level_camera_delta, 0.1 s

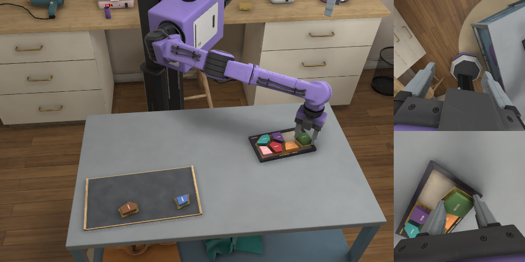R 397 1030 982, 1 100 0, 86 -1 -50, 52. L 524 738 1397, 0 100 0, -51 0 -86, 94. Base. Camera 1078, 0 71 70, 100 0 0

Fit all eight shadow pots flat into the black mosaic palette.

R499509502500500500492 L500500500500500500500 B500500500
